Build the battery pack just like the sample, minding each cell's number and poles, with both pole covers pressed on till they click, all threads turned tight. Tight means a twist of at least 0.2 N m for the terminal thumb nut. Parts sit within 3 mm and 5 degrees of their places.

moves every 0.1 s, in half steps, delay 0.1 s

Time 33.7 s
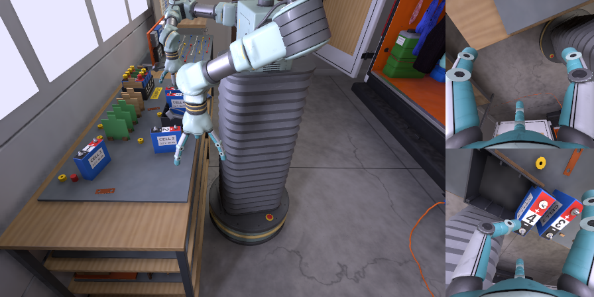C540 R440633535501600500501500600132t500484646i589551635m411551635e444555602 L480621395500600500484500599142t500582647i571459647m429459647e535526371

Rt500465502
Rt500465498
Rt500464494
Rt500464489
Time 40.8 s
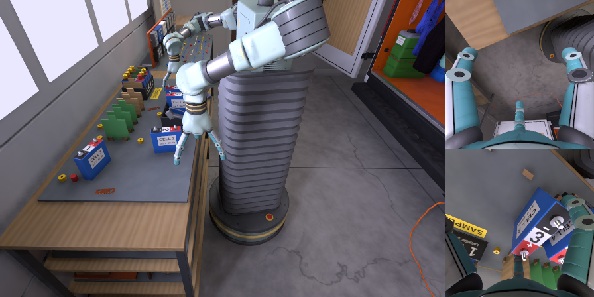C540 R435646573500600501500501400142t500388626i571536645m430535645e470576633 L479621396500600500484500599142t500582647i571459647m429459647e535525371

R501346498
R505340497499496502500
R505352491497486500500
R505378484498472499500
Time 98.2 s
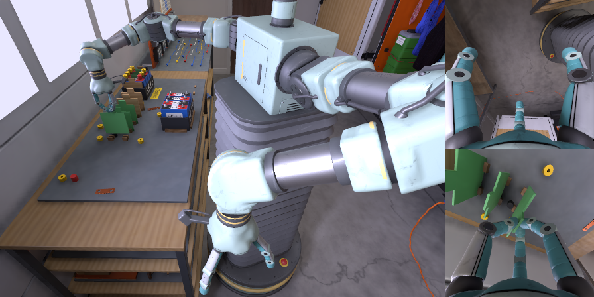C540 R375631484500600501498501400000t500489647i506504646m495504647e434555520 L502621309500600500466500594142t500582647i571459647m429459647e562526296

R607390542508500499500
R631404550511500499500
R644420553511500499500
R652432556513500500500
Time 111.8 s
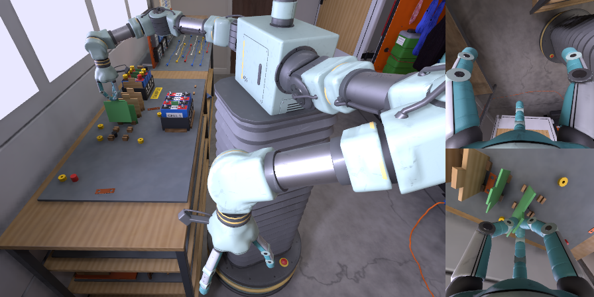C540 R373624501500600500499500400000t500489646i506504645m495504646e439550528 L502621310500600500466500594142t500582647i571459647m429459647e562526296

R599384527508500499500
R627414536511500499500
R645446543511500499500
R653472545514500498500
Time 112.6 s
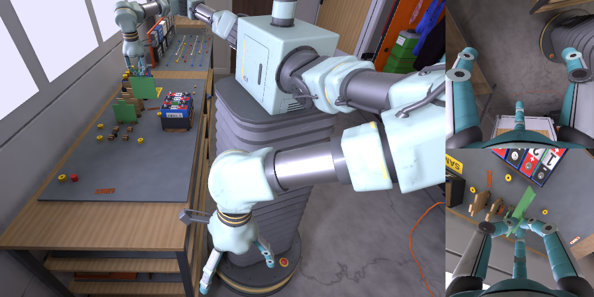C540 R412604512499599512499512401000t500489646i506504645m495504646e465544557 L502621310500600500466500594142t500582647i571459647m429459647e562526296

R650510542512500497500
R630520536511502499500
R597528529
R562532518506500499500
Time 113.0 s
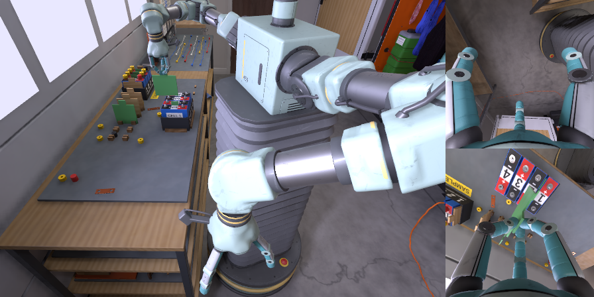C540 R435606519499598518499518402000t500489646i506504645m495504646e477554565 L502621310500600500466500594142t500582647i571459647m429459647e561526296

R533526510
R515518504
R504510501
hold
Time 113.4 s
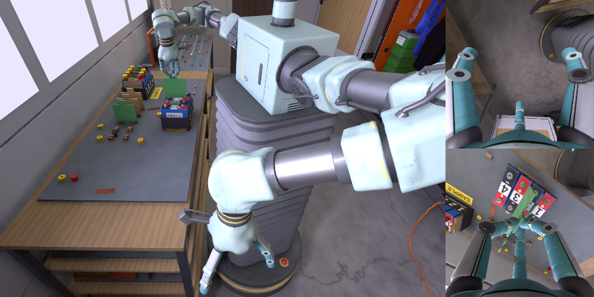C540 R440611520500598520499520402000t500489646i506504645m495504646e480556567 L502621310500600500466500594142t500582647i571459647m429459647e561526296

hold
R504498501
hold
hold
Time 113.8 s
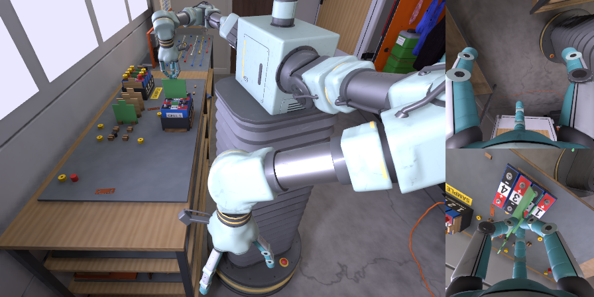C540 R440611520500598520499520402000t500489646i506504645m495504646e480556567 L502621310500600500466500594142t500582647i571459647m429459647e561526296

hold
R501500498501502498500
R501504498
R500508497503504500500
R501508496503502500500
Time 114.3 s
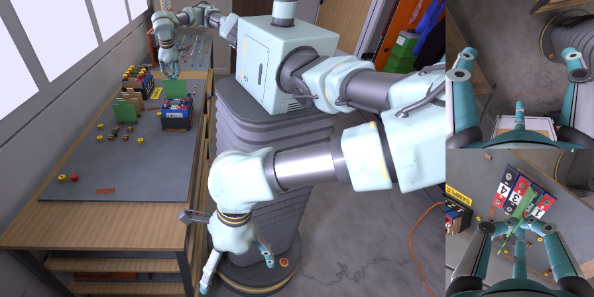C540 R440612520501598521498521402000t500489646i506504645m495504646e479556566 L502621310500600500466500594142t500582647i571459647m429459647e561526296

R502508497503502500500
R502508497
R501508498
R502506497
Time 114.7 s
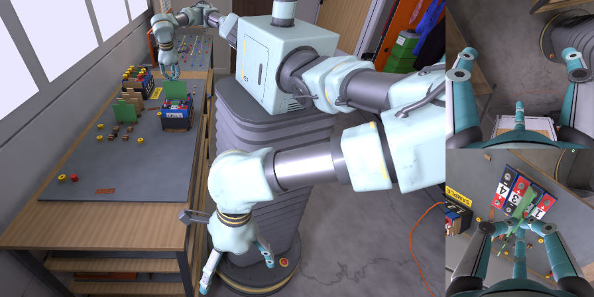C540 R440614520501598522497522402000t500489646i506504645m495504646e478555566 L502621310500600500466500594142t500582647i571459647m429459647e561526296

R502504497
R502502494
R503500500496500502500
R502500507492500501500
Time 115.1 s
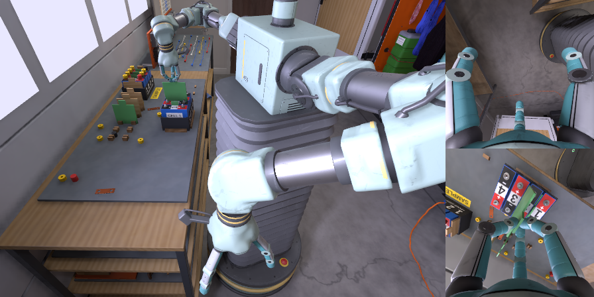C540 R440615519501598522497522402000t500489646i506504645m495504646e477555565 L502621310500600500466500594142t500582647i571459647m429459647e561526296

R503500515487500500500
R504502521484500500500
R503504522482500501500
R503506522484500500500
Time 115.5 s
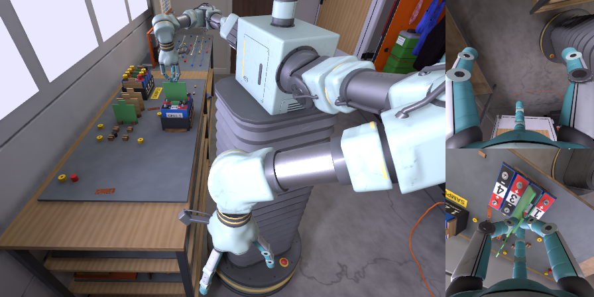C540 R440616521501599514497514401000t500489646i506504645m495504646e483559568 L502621310500600500466500594142t500582647i571459647m429459647e561526296

R502504517489500501500
hold
R502500504
R502498501
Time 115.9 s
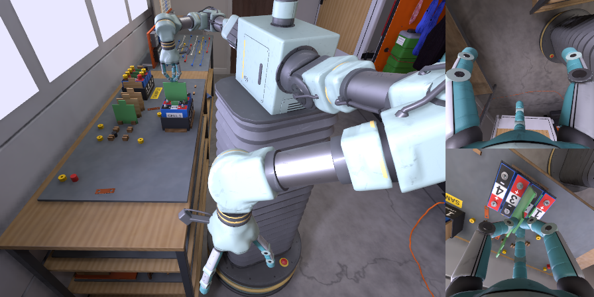C540 R440617523501600509497509400000t500489646i506504645m495504646e487562570 L502621310500600500466500594142t500582647i571459647m429459647e561526296

hold
hold
R501510508494500501500
R502526514490500500500
R502550514489500501500e525514507
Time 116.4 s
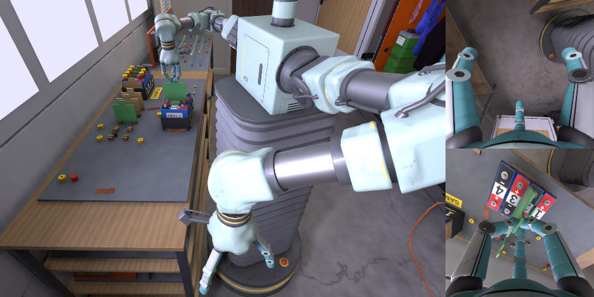C540 R440618524500600507497507400000t500489646i506504645m495504646e489563570 L502621310500600500466500594142t500582647i571459647m429459647e561526296

R503568510e515504504
R502580504e502492501
R502584501e488484498
R503582500498502499500
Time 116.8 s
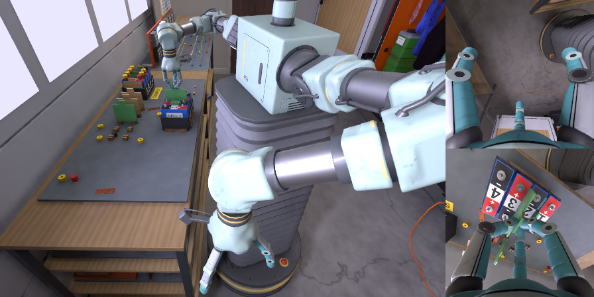C540 R440630525500600504497504400000t500489646i506504645m495504646e490563571 L502621310500600500466500594142t500582647i571459647m429459647e561526296

R503576500
R503560500
R502544501
R503524500
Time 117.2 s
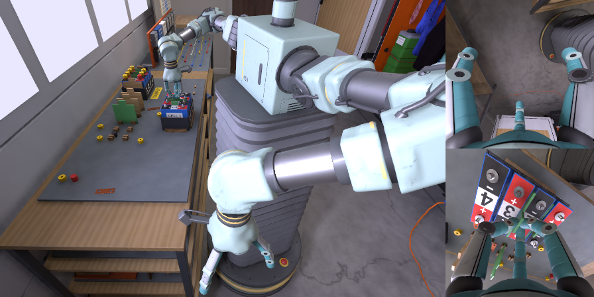C540 R440641525501600504497504400000t500489646i506504645m495504646e488562570 L502621310500600500466500594142t500582647i571459647m429459647e561526296

hold
hold
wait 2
Rt500511494i488493492m512492491
Rt500501500i499500500m501500500
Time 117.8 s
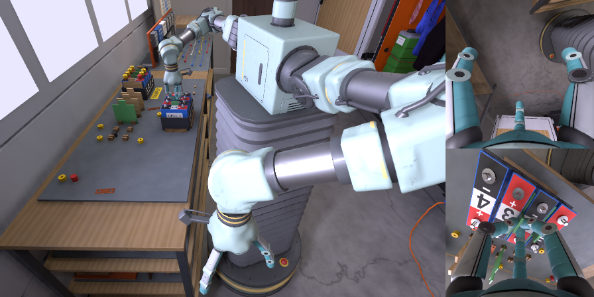C540 R440643525501600503497504400001t500489646i506505645m495505646e487562570 L502621310500600500466500594142t500582647i571459647m429459647e561526296

Rt500498500i501501500m499501500
Rt500497500i502501500m498501500
R502498501t500497499i503501499m497501499
Rt500493500i507503500m491505500
Rt500489500i510505501m488506500
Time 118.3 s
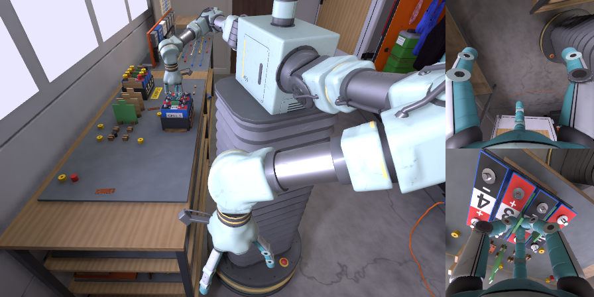C540 R440643525501600503497503400009t500484646i510506645m492506646e487562570 L502621310500600500466500594142t500582647i571459647m429459647e561526296

Rt500493500i510505501
Ri507504501m493503500
hold
hold
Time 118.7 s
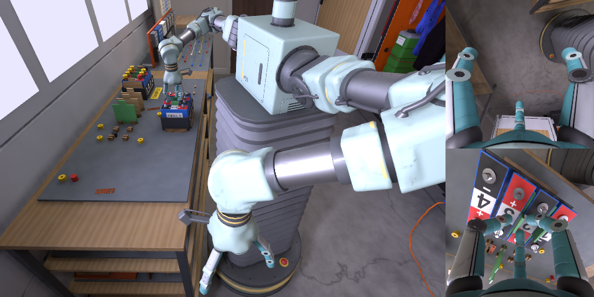C540 R440643525501600503497503400029t500477646i519511646m481512646e487562570 L502621310500600500466500594142t500582647i571459647m429459647e561526296

hold
R503488500
R503470500
R493446499
R478424498
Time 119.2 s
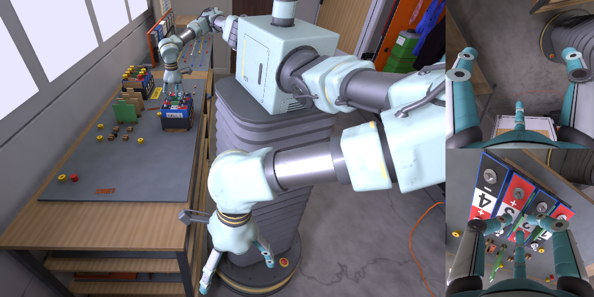C540 R440639525501600503496503400029t500477646i520511646m481512646e488562570 L502621310500600500466500594142t500582647i571459647m429459647e561526296

R447428493
R407452488499498502500
R376478483
R355496480497498500500
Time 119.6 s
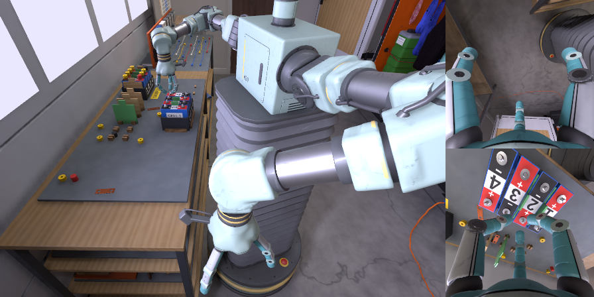C540 R428631524500600503497503400029t500477646i520511646m481512646e480559567 L503621310500600500466500594142t500582647i571459647m429459647e561526296

R348502479
R347506481
R350506480498500503500
R350504480498500503500
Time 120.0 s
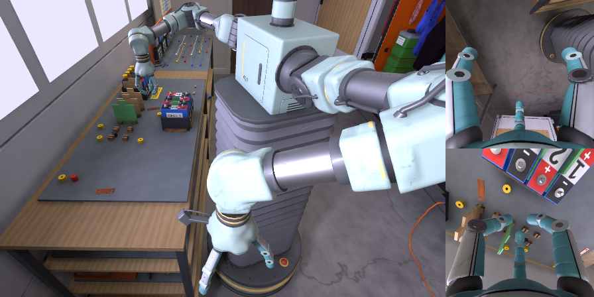C540 R404632521501600502498502400029t500477646i520511646m481512646e461554555 L502621310500600500466500594142t500582647i571459647m429459647e561526296

R354504481498498503500
R361504482
R380504484
R405502488499500502500
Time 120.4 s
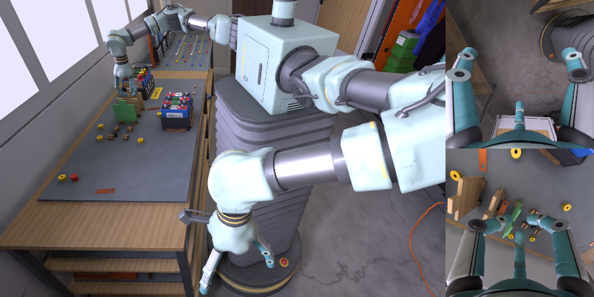C540 R381633518501600501499501400029t500477646i520511646m481512646e445555539 L502621310500600500466500594142t500582647i571459647m429459647e562526296

R437502493
R467504497
R489506501
R499506502
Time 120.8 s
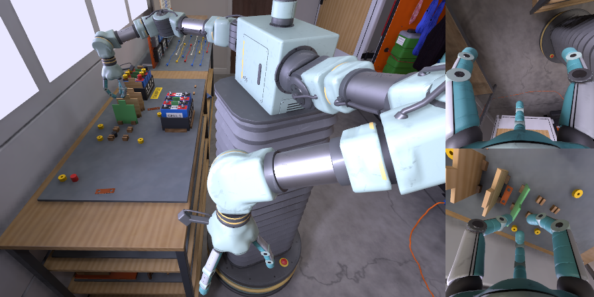C540 R373634516501600500498500400029t500477646i520511646m481512646e440557531 L502621309500600500466500594142t500582647i571459647m429459647e562526296

hold
hold
hold
hold
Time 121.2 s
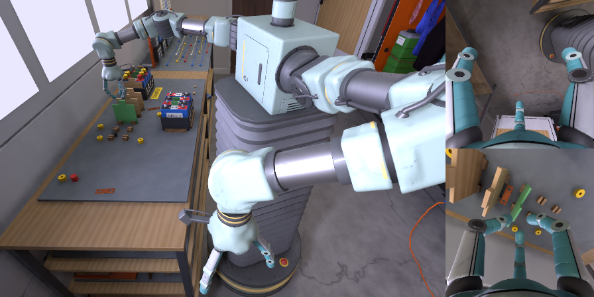C540 R372635517500600500498500400029t500477646i520511646m481512646e440558530 L502621310500600500466500594142t500582647i571459647m429459647e562526296

hold
R505506504
R505516509499500502500
R505528509
R504534508
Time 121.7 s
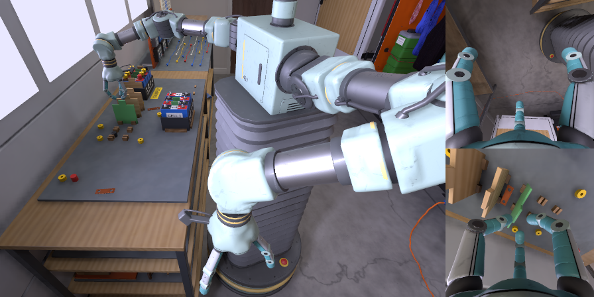C540 R373637517500600500498500400029t500477646i520511646m481512646e440559531 L502621310500600500466500594142t500582647i571459647m429459647e562526296

R503534502
R504532501
R503520500
hold
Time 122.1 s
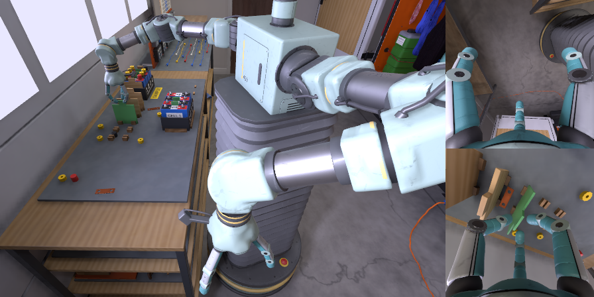C540 R373643518500600500498500400029t500477646i520511646m481512646e440562530 L502621310500600500466500594142t500582647i571459647m429459647e562526296

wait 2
R504498501t500503500i497498500m503498500
Rt500504500
Rt500504500i496498500m503497500
Rt500504500i496498500m504497500
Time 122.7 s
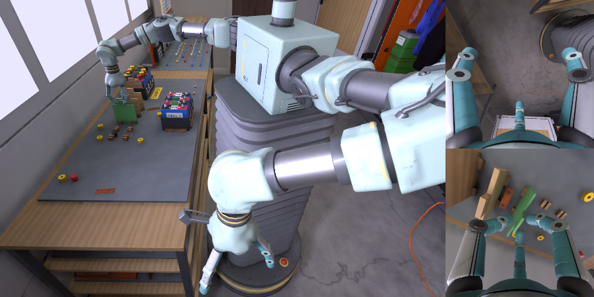C540 R373643518500600500498500400024t500480646i517510646m483510646e440563530 L502621310500600500466500594142t500582647i571459647m429459647e562526296

Rt500504500i496498500
Rt500504500i496498500m504498500
Rt500504500i496498500m504498500
Rt500504500i496497500m504498500
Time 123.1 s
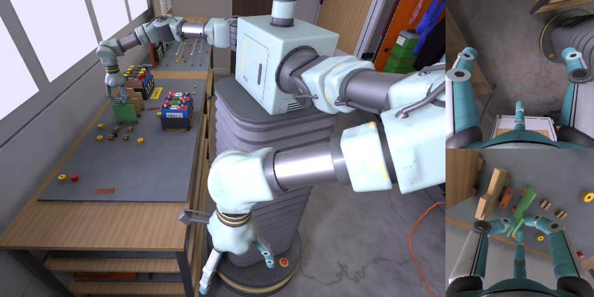C540 R373643518500600500498500400015t500485646i513508646m486508646e440563530 L502621310500600500466500594142t500582647i571459647m429459647e562526296

Rt500504500i496497500m504498500
Rt500504500i496497500m504498500
Rt500499500i496497500m504497500
Rt500499500i500500499m505497500
